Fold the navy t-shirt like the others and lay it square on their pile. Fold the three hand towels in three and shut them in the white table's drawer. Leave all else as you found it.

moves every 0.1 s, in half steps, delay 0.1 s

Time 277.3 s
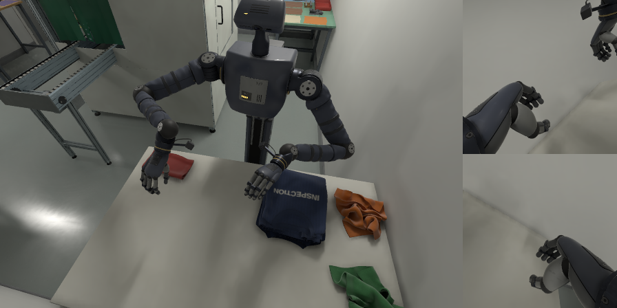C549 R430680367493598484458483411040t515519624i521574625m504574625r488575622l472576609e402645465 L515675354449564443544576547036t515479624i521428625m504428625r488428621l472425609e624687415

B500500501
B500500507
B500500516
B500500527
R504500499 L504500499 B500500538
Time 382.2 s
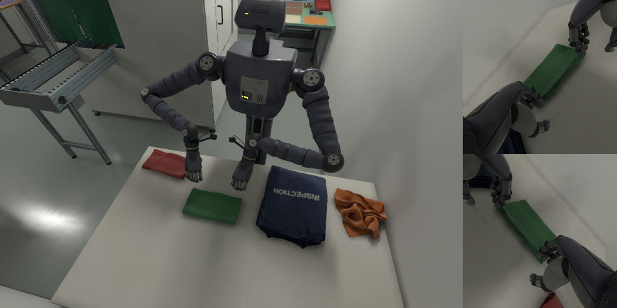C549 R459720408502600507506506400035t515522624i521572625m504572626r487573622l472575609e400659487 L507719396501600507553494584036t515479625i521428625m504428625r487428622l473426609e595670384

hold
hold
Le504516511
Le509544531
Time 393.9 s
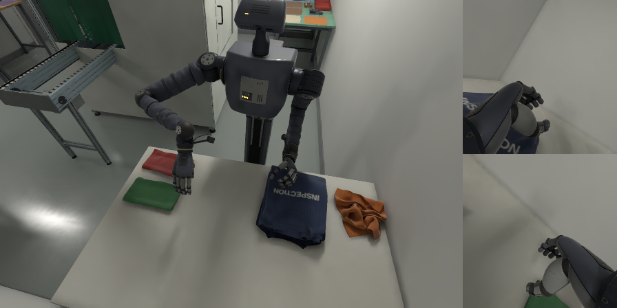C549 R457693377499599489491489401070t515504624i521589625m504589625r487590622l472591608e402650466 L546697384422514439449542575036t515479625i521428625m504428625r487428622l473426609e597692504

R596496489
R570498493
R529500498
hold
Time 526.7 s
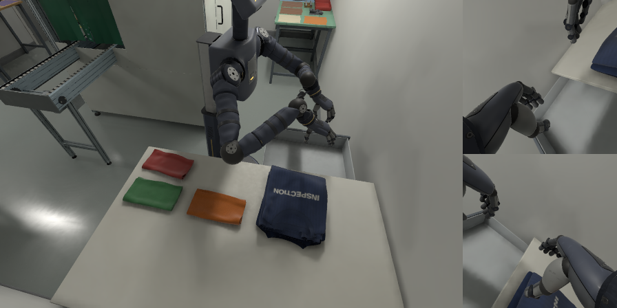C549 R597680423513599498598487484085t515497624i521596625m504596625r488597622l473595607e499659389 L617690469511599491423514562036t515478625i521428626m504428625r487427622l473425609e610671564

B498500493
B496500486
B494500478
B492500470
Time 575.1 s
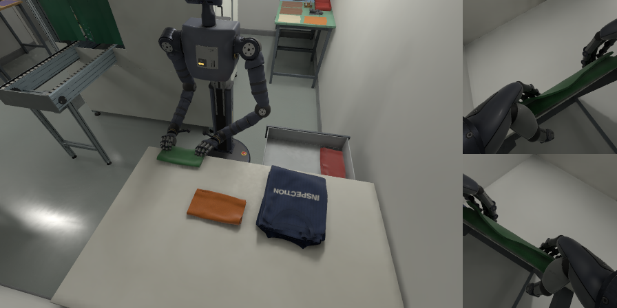C549 R411742468501539408500408461072t515504625i521590625m504590625r487591622l473587610e432708586 L454742458455539420519592534073t515497625i521409625m504409626r488409622l473413610e546701508

R501494502t500504500i500495500m500495500r500495500l500497500e490500509 L500492500t500496500i500505500m500505500r500505500l500503500
R501494502t500504500i500495500m500495500r500495500l500496500e490500509 L501492502t500496500i500505500m500505500r500505500l500504500
R502492501t500504500i500495500m500495500r500495500l500496500e490500507 L501494502t500496500i500505500m500505500r500505500l500504500
R501492502t500504500i500495500m500495500r500495500l500497500e490498507 L501494502t500496500i500505500m500505500r500505500l500503500
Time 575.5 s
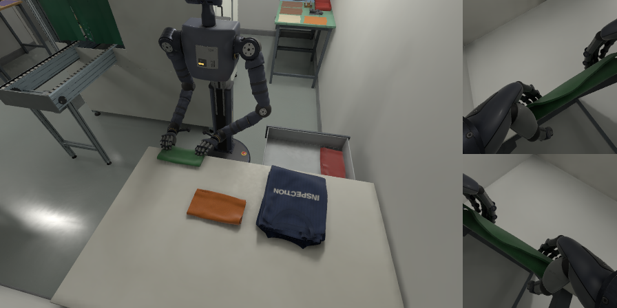C549 R411740469501539408500408461061t515508625i521584625m504584625r487584622l473582610e429708588 L454740458455539420519592534062t515492625i521415625m504415626r488415622l473418610e547701508

R501494502t500504500i500495500m500495500r500495500l499497500e490500507 L501494502t500496500i500505500m500505500r500505500l500504500
R502494501t500504500i500495500m500495500r500495500l500497500e490500507 L501494502t500496500i500505500m500506500r500505500
R501494502t500504500i500495500m500495500r500495500l500497500e490500507 L501494502t500496500i500505500m500506500r500505500l500503500
R501494502t500504500i500495500m500495500r500495500l500496500e490500507 L501494502t500496500i500505500m500506500r500505500l500504500
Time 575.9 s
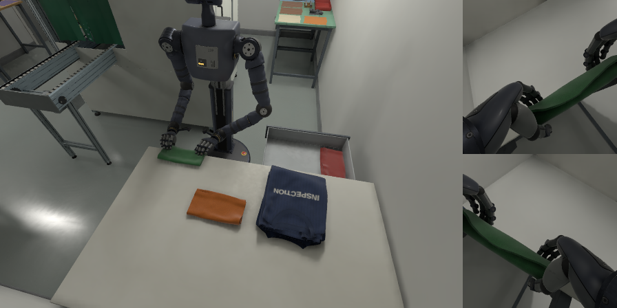C549 R411739469501539408500408461050t515513625i521578625m504578626r487578622l473578609e427708589 L454739458455539420519592534051t515488625i521421625m504422626r488421622l473422609e548701508

R501494502t500504500i500495500m500495500r500495500l500496500e490500507 L501494502t500496500i500505500m500506500r500505500
R501494502t500505500i500495500m500495500r500495500l500496500e490498507 L501494502t500495500i500505500m500506500r500505500l500504500
R501494502t500505500i500495500m500494500r500495500l500496500e490498507 L501494502t500495500i500505500m500506500r500505500l500504500
R502494501t500505500i500495500m500494500r500495500l500496500e493500506 L499494502t500495500i500505500m500506499r500505500l500504500
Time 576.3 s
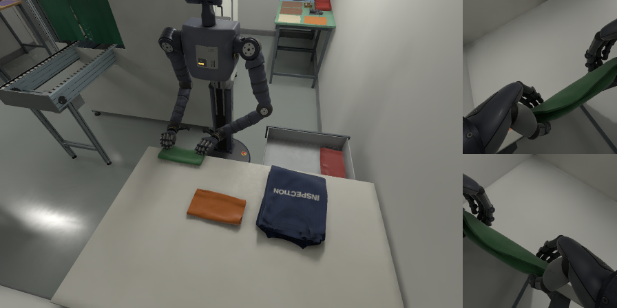C549 R411738470501539408500408461039t515518625i521572626m504572626r487572622l473573609e425707591 L454738459455539420519592534039t515482625i521427625m504429626r488427622l472427610e549700508

R501494502t500505500i500494500m500494500r500495500l500495500 L499494502t500495500i500505500m500506499r500505500l500505500
R501494502t500505500i500494500m500494500r500495500l500495500 L501494502t500495500i500506500m500506500r500506500l500505500
R501494502t500505500i500494500m500494500r500495500l500495500 L501494502t500495500i500506500m500505500r500506500l500505500
R501494502t500506500i500494500m500494500r500495500l500494500 L501494502t500495500i500506500m500506500r500506500l500506500
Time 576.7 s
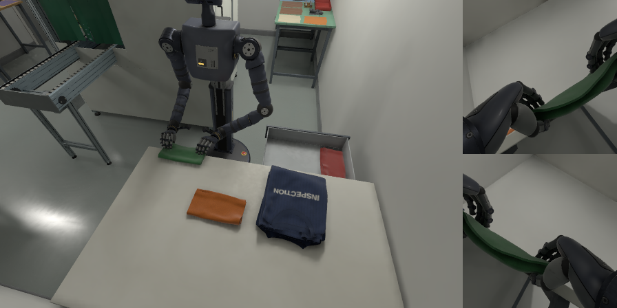C549 R412736470501539408500408461026t515524625i521566626m504565626r487566622l472567610e424707592 L454736459455539420519592534027t515477625i521434626m504435626r488434622l472433610e549700508

R501492502t500506500i500494500m500493500r500494500l500494500 L501494502t500494500i500506500m500506500r500506500l500506500
R501494502t500506500i500493500m500493499r500494500l500494500 L499494502t500494500i500506500m500506500r500506500l500506500
R501496504t500506500i500493500m500493499r500494500l500494500 L499494502t499494499i500507499m500507499r500506499l500506500
R501498502t500506499i500492499m500493499r500494500l500494500 Lt499494500i500507500m500507499r500506499l500506500
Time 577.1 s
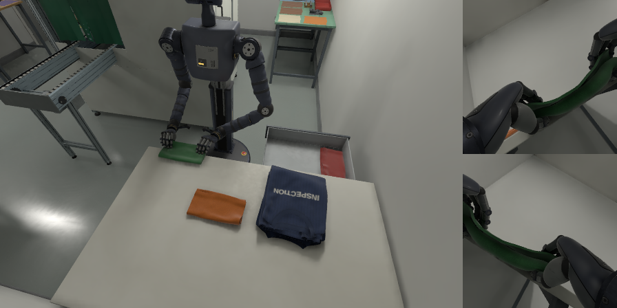C549 R412735470501539408500408461014t515529625i521559626m504559626r487559622l472559610e424707593 L454735459455539420519592534015t516470625i521440626m504441626r488441622l472441610e550700508

Rt500508499i500491499m500493499r500494500l500494500 Lt500494500i500507500m500507499r500506500l501506500
Rt500503499i500491498m500492498r500493499l500494500 Lt500494500i500507499m500507499r500505500l501506500
Rt500505499i500494498m500496498r500492499l500494499 Lt500497499i500510498m500508499r500506499l500506499
Rt501520494i499488495m501493496 Lt500490498i499508498m500505498r500508499
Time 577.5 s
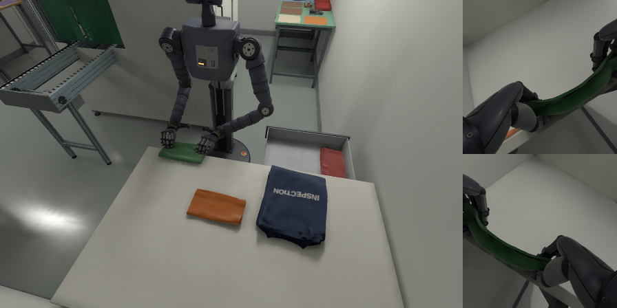C549 R412735470501539408500408461011t515528626i522554627m504555627r487553622l472552610e424707594 L454735460455539420519592534010t515469626i521444627m504445627r487446623l472448610e550700508

R500502500t503533488i498482493m501490495 Lt502476492i498514495m501508495
Rt504539483i497478490m501488494r502493497 Lt504464485i498519491m501511493
Rr502492497 Lt505460482i498522490m501513493r502508496
hold
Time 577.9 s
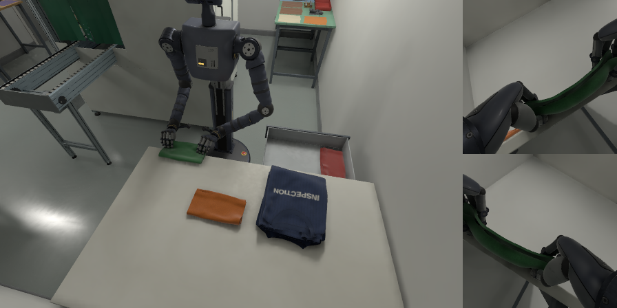C549 R412734470501538408501408462007t516532625i523553626m504554626r487551623l472549609e424707593 L453734460455538419519592533005t514467625i520446626m503446626r486448623l472451609e550700508

Rt503537483i496478490m501488494 Lt505463483
Li497523490
hold
hold
Lt504462482m503513494
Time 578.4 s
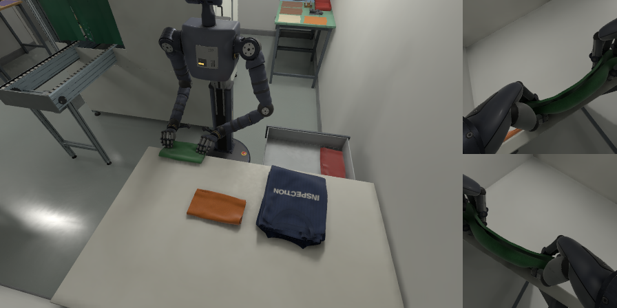C549 R412734470501538408501408462006t516533625i522554627m506554626r487550623l472549609e424707594 L453734460455538419519592533005t515466625i523447627m502446626r487449623l472451609e550700508

R499500498m499488494 L502500499504500499500
R499490498506500500500 L501490498506500498500
R499480498508500500500 L499478498508500498500
R499470498508500500500i497477490 L499470498507500496500m502513493e516488489
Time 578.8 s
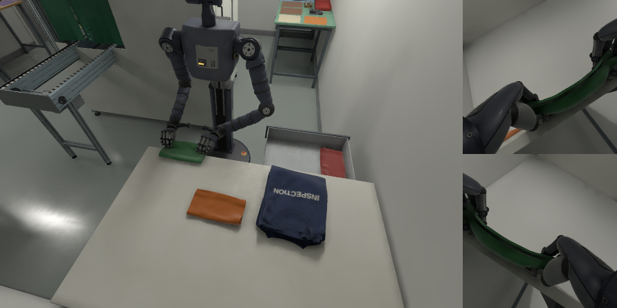C549 R412733470501541409501409459006t516533625i522554627m504554626r487548622l472549609e424707594 L454733459455541420520591535005t516466625i523446627m503447627r487451622l472451609e551699508

R498464494510500499500m501488494r501495497 L499466496509500495500i496523489
R500460492515500500500 L499460490512500492500
R499456488519498501500t504537483r501496498 L498456486518500491500
R498454484521498500500 L498454484520502488500
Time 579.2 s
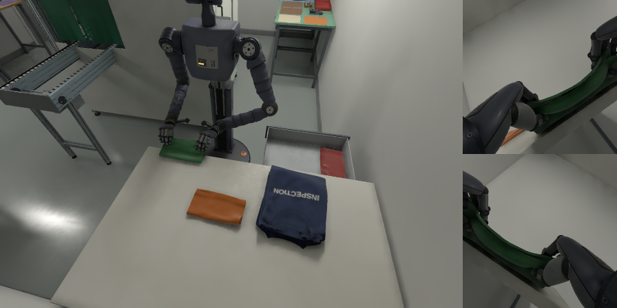C549 R412725469501549413501413451006t516532625i521554627m505553626r487546621l472549609e420706598 L453725458457549424524587543004t516466625i522446627m503447627r488453621l472451609e556697506

R495452483523498500500 L496454485520502488500
R497452482523498500500i498477490 L497452482518502489500
R497454482521498500500 L499454480518502491500e510478470
R497458482521498500500m499488495 L499458482518502489500e507476465
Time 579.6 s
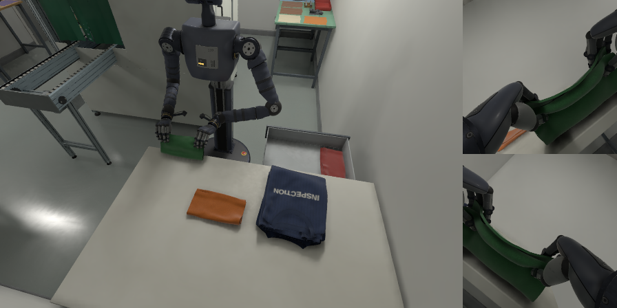C549 R411716465503562422502422438006t516532625i522553626m506552626r488546621l472549609e403704598 L453716455461562432532578554004t516466625i522447626m503447626r488454621l472451609e560693502

R498460484523498502500t503539482 L497460482520502488500
R498462484523496502500i497478490 L497460482520504488500
R498462484521496502500t503540482i497477490 L499462482518504489500
R497462482521496500500 L500462484518504489500
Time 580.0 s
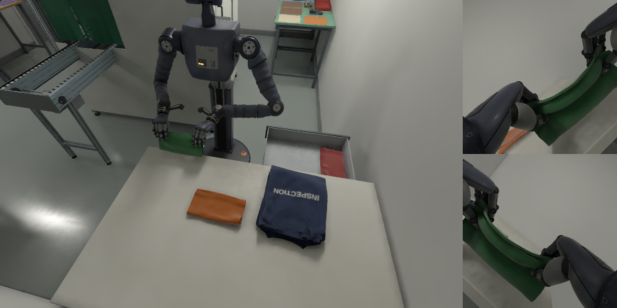C549 R411708462503574433504433426005t516531625i521552626m503551626r488546621l472549609e383700589 L453708451465574443539567563004t516466625i522447626m503448626r488454620l472451609e561688495

R497464482521496500500m502489495 L500464484520504488500m502512494
R498464484521496502500 L500464484520502488500i497523490
R498464486523496502500t504542481 L500466485518502489500
R499464488523498502500 L501464487518504489500e491460459
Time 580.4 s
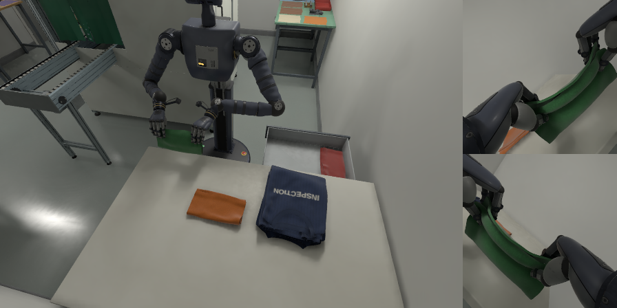C549 R411701459504583445507445417005t516530626i520551626m503549626r488545621l472549609e370695576 L452701448470584454545555570004t516467625i522447626m504448626r488454620l472451609e560682487

R499466488521498502500 L501466487519504486500e490456457
R499466488521496502500 L501466487519502486500
R499466488523496502500 L501468487519502486500
R499466488524496504500 L501468489519502486500
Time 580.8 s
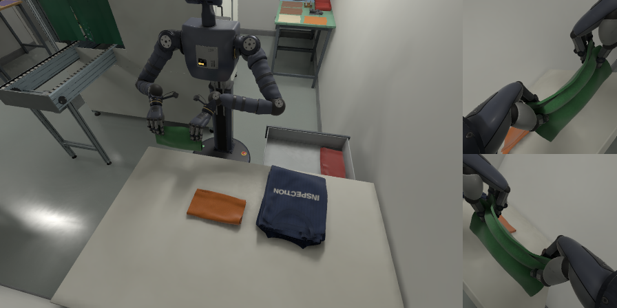C549 R411694457504591459509459409005t516530626i520551626m503549626r488545621l472549609e364689563 L452694446477591466551541575005t516468626i522448626m504448626r488455620l472451609e557674479

R499474490519498503500 L504474491516502489500
R500486494 L503486495509502493500
L503498497503500497500
hold
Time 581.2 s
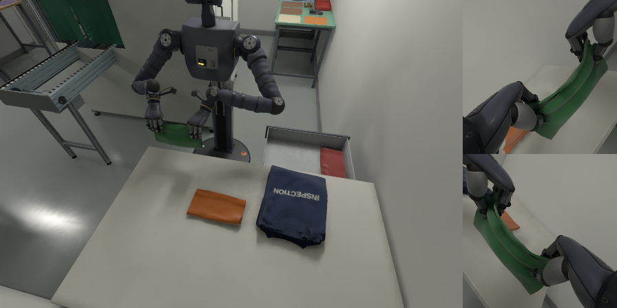C549 R411690456504595469511469406005t517530626i520551626m503549626r488545621l472549609e362685553 L453690445482595474555532577005t517468626i522448626m504448626r488455620l472451609e555668474

R496500499500500500500 L502502499
R496500499
hold
hold
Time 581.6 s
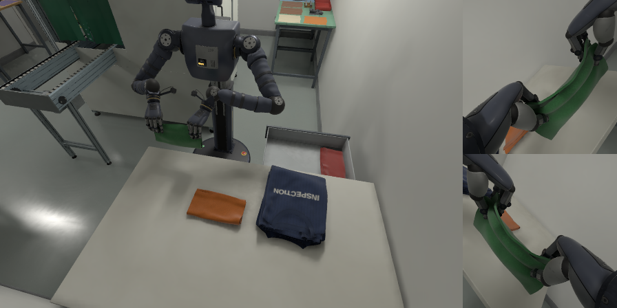C549 R411690456504595469511469406005t517530626i520551626m503549626r488545621l472549609e362685553 L452690445482595474555531577005t517468626i522448626m504448626r488455620l472451609e555668474

hold
hold
B501500503
B502500509
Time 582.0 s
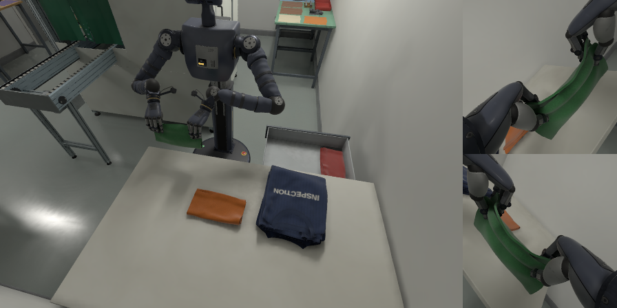C549 R411690457504595469511469406005t517530626i520551626m503549626r488545621l472549609e362685553 L453690446482595474555531577005t517468626i522448626m504448626r488455620l472451609e555668474

B504500517
L503502497 B507500525
R499500496 L505502497 B509500532
B511500539
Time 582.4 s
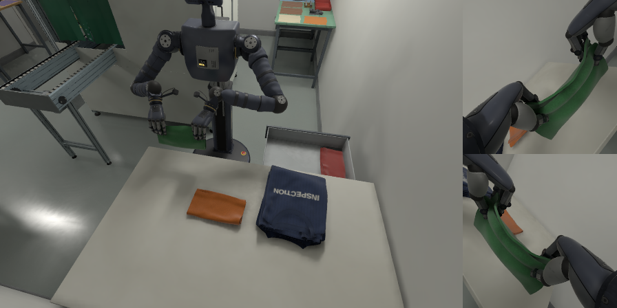C549 R417690451506595469517469406005t517530626i520551626m503549626r488545621l472549609e363685546 L459689442483595473551531580005t516468626i522448626m504448626r488455620l472451609e558668476

R499500496 B512501545
B514501552
B516501557
R500500496i498478489 B517501563
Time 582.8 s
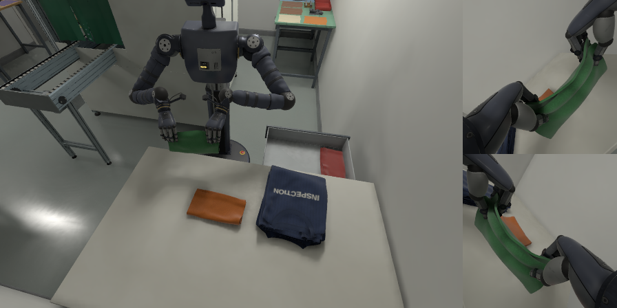C549 R434690438510595470530469410005t518530626i520551626m503549626r488545621l472549609e366685526 L477689436487595471539531587005t516468626i522448626m504448626r488455620l472451609e570668483

B518501568
B520501573
L506502500 B521502576
Lm501512494 B522502580
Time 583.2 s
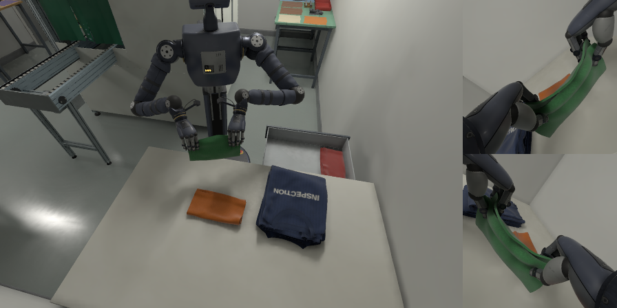C549 R461690424515595473547469417005t519531626i522553626m503549626r488545621l472549609e376685497 L503689430493595469521531593005t515468626i522448626m504448626r488454620l472451609e584668495

R502500498 B523502581
Rm502490494 B523502583
Lt505460481 B523502585
L502500501500498500500 B523502585
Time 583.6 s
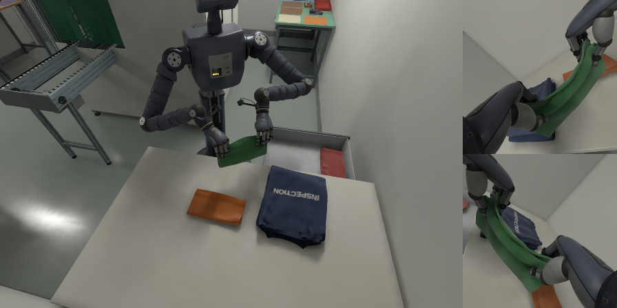C549 R496690415521595478566469432004t520532626i522553626m502549625r488544620l472549609e396685466 L536690431501595469497531595004t514467625i522448626m501448626r488454620l472451609e598668514

B524502585
B523502584
B523502583
B522502580
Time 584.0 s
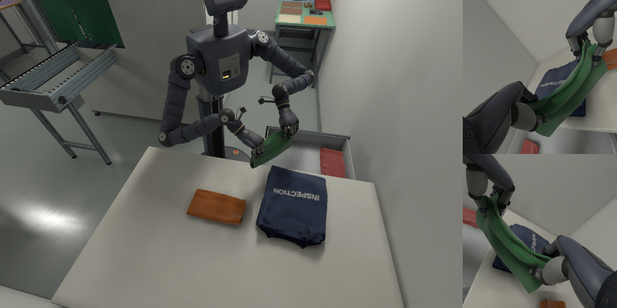C549 R534690415526595484581469450004t521532626i522553627m502548625r488544620l472549609e424685439 L568690441509595470473531591004t513467625i522448626m501448626r488454621l472451609e608668536

Rm503491495 B521502578
B520502574
B519502570
B518502565
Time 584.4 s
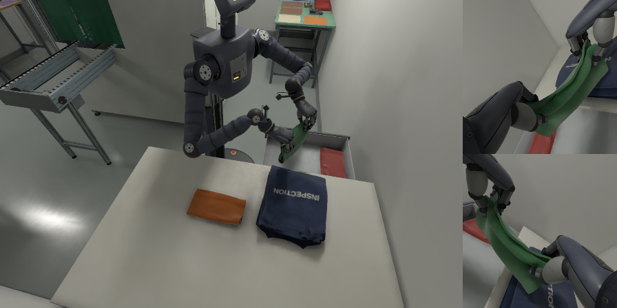C549 R567690423529595490590469470004t522532626i522554627m504549625r488544620l472549609e455685421 L594689456515595473453531583004t513467625i522448626m501448626r488453621l472451609e611668558

B517501560
R499498498 B515501554
B513501549
R498498497 L498500501 B511501543
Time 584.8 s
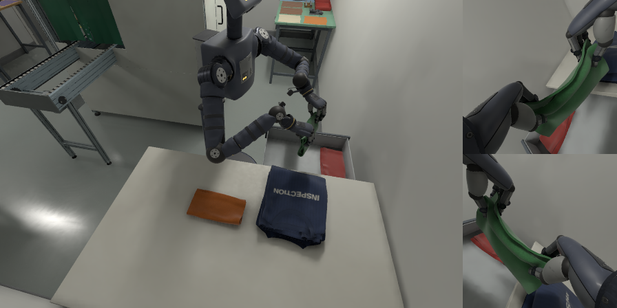C549 R590690434530595495594469486004t523532626i522554627m504549625r488543620l472549609e482685412 L612690471520595476440531573004t513467625i522448626m501448626r487453621l472451609e610668576

L498500501r501503499 B510501536
B508501528
R500500496 B506501521
L499500498 B503501514
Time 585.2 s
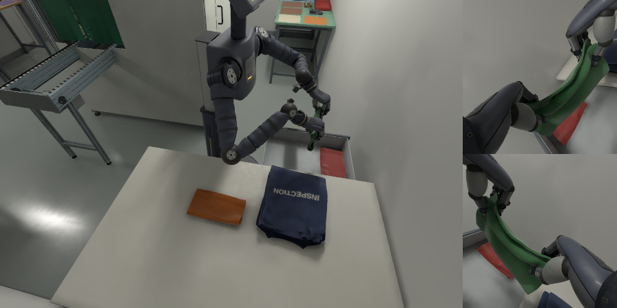C549 R602690442531595498595469495003t523533626i522554627m504548625r488543620l472549609e498685409 L620690481522595478433531567004t513467625i522448626m501448626r488453621l472451609e608668586

hold
hold
hold
hold
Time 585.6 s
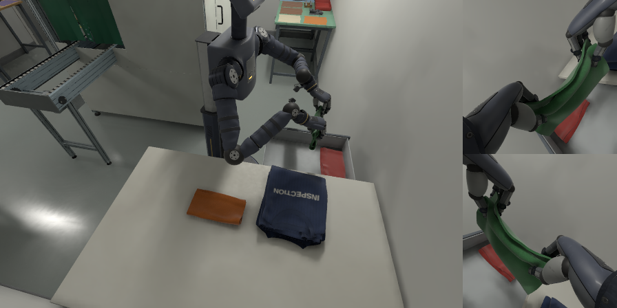C549 R604690443531595499595469497003t523533626i522554627m504548625r488543620l472549609e502685409 L621690483523595478432531566004t512467625i522448626m501448626r488453621l472451609e608668588

R501500497
hold
hold
R517520499500498500500 L509520500501498502500 B500500500
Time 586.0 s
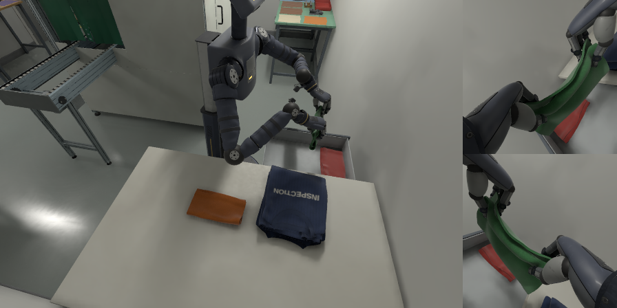C549 R604690443531595499595469497003t523533626i522554627m504548625r488543620l472549609e501685409 L621690483523595478431531566004t512467625i522448626m501448626r488453621l472451609e608668588

R537542494501496502500 L519542503501494502500
R546552495499496503500 L524554505503492501500
R546552495499496503500 L524554505503492501500
R539552494501496502500 L521554502501494502500
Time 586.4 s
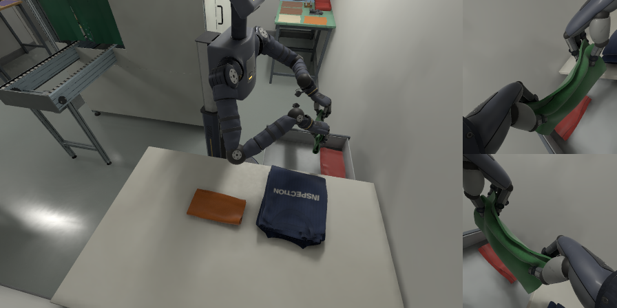C549 R611698443529596499596471499003t523533626i522554627m504548625r488543620l472549609e504687411 L625698483522595480429530564004t512467625i522448626m501448626r488453621l472451609e606671588

R532554494501496502500 L518554501501494502500
R528554494500496500500 L518554501503492501500e491514495
R525556493500496500500 L516556502503492503500
R522558495499500503500 L515558500
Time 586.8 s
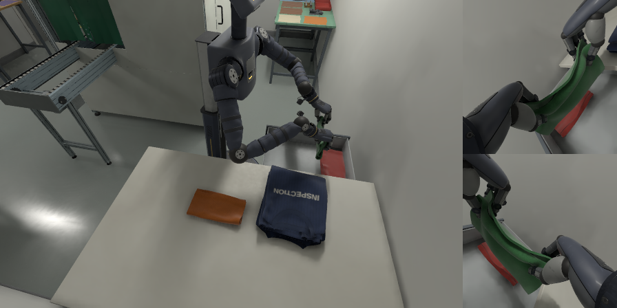C549 R617709442528596501596472502003t523533626i522554627m504548625r488543620l472549609e507688414 L629709483522596482426528561004t512467625i522448626m501448626r488453621l472451609e603675588

R519560494499502503500 L514560498502498504500
R517562494499504503500 L514562498503500503500
R515566493499504503500 L514564498
R513564494499504503500 L513564499503500503500e492512492
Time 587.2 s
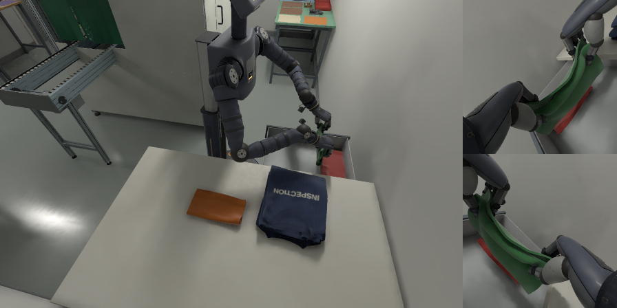C549 R621722441525597500597475501003t523533626i522554627m504548625r488543620l472549609e509691417 L632722482520597484425526561004t512467625i522448626m501448626r488453621l472451609e601678587

R511562495499504503500 L513562499e494510492
R507558497499504503500 L511558500502502504500
R505556498 L507556501
R504552498501502502500 L503550503503500501500
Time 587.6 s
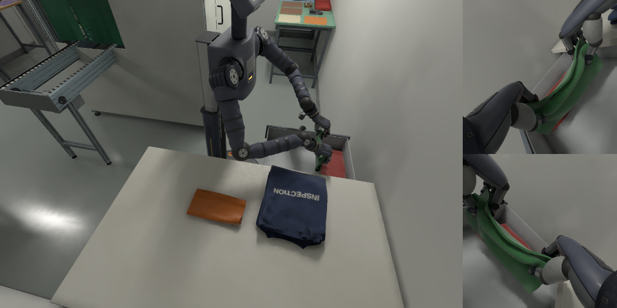C549 R623734440523597500597477499003t523532626i522554627m504548625r488543620l472549609e510694422 L634734482518597485425523562004t512467625i522448626m501448626r488453621l472451609e599681584

R501548497 L501546502
R501544497 L501544502
R501540497 L501542502
R500536500 L502538504
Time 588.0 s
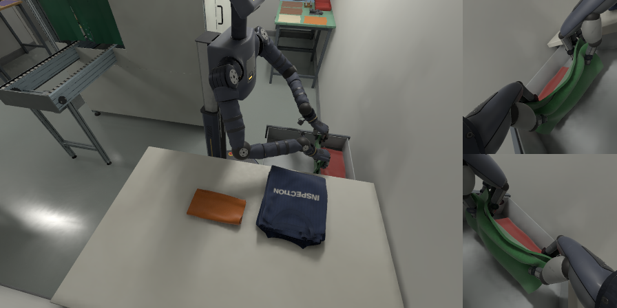C549 R624744440522597500597478498003t523532626i522554627m504548625r488543620l472549609e511696425 L634744482517597486425523562004t512467625i522448626m501448626r488453621l472451609e597684583

R499534498 L500532504
R496532500 L495530504
R491528500 L493526503e494506496
R487524501 L489524505
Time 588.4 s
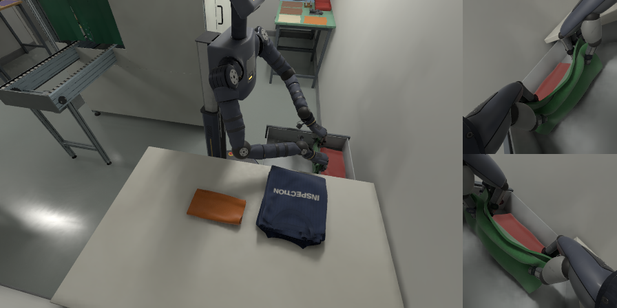C549 R623750440522597500597478498003t523532626i522554627m504548625r488543620l472549609e511697427 L634750482518597486425523562004t512467625i522448626m501448626r488453621l472451609e594687581

R486522502 L485522507
R482520504 L482522508
R480520504 L482518508
R481518502 L481516506
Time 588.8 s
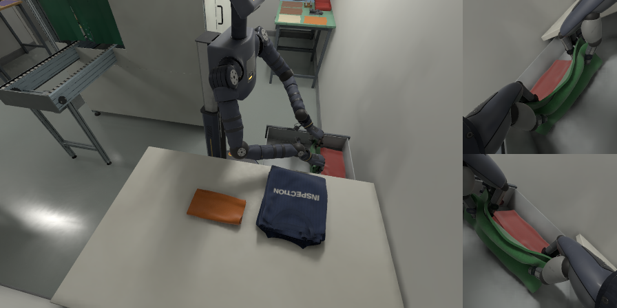C549 R620754441522597500597478498003t523532626i522554627m504548625r488543620l472549609e508698428 L631755483518597486425523562004t513467625i522448626m501448626r488453621l472451609e592689581

R481518502 L481518506
R479518503 L481518506
R479516503 L480516509
R477514503 L480514509
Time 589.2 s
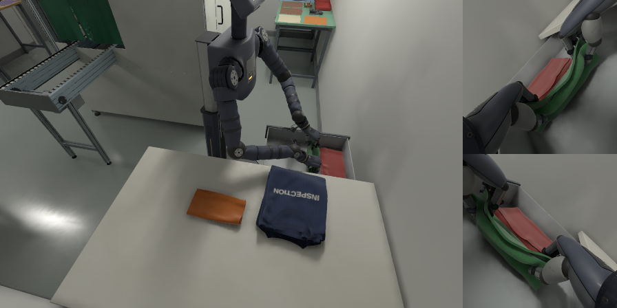C549 R616758442522597500597478498003t523532626i522554627m504548625r488543620l472549609e505699429 L627758484518597486425523562004t513467625i522448626m501448626r488453621l472451609e589691582

R478514505 L480514509
R479514503 L479514507
R479514503 L479514507
R479514503 L481514506
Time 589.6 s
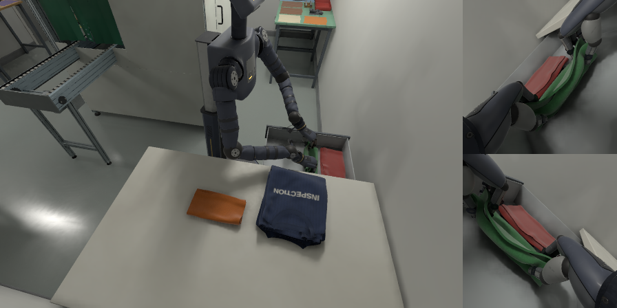C549 R612760443522597500597478498003t523532626i522554627m504548625r488543620l472549609e501701430 L622760485518597486425523562004t513467625i522448626m501448626r488453621l472451609e587693583

R479514503 L482512508
R487508501 L487508506
L495504504
hold
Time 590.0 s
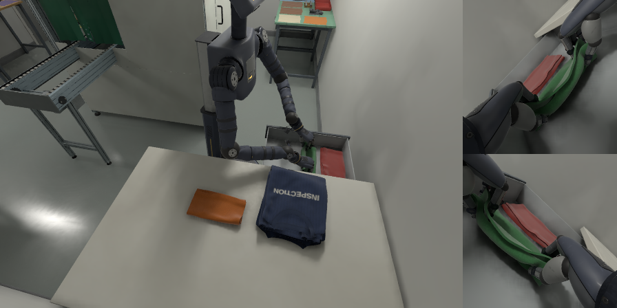C549 R609762444523597500597477498003t523532626i522554627m504548625r488543620l472549609e498701431 L619762485518597486425523562004t512467625i522448626m501448626r488453621l472451609e584694584

hold
Rt497539482i497476489l500501501 L499502503t507461482
R496502500499500503500t495527489i498486494m500500498r499508502l499507502 L497502503501500502500t505473489i498512495m503505496r500496500l499493502e509494500
Rt493503497i500506499m500511500r498519503l498518502 L497500503t503496497i499491500m502489499r499482501l498482502e509494500
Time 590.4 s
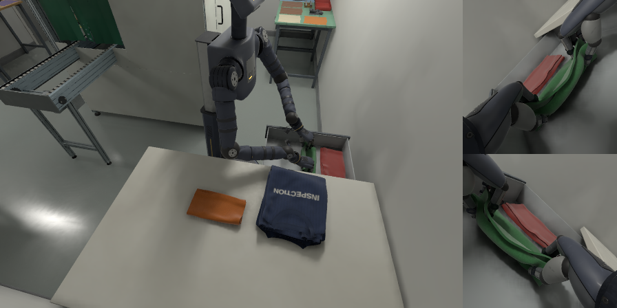C549 R609762444523597500597477498003t523532626i521554627m504548625r488543620l472550609e498701431 L619762485518597486425523562004t513467625i522448626m501448626r488453621l472451609e584694584

R497500497t492488499i500519499m500523502r499529502l500524500 L499500503503498503500t502513499i499480500m501479500r499474500l500475500
R497500499499500503500t492484499i499518499m501519500r500522501 L497498503t502517499i499479498m502483499r500478500l501482499
R496498502t494483500i499517498m501515499r501510499l502508499 L496496500501500502500t501517500i499482497m501486499r501488499
R497498503501500502500t498493500i500507499m500508499r501506499l501506499 Lt500507500i500493499m501494499l501494499
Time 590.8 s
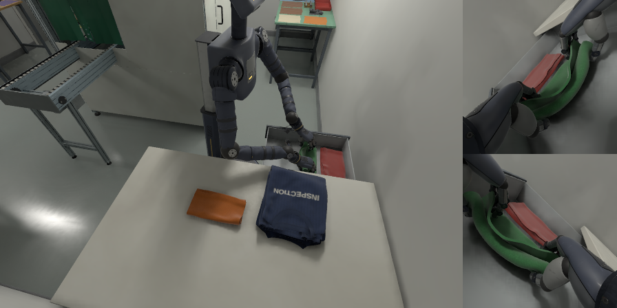C549 R608762444521598499598479498035t515521624i521572626m504570626r487572623l471573610e497701431 L619762486516598487424521562036t515479624i521427625m504428625r487426622l471427610e586694584

R496498502501500502500t500499500i500501500m500504500l501504499 L498498501501500502500t500501500i500499500m500498500
Rt501502500r500503500 L498498501i500502501
R498498501501500502500 L498498501501500502500
hold
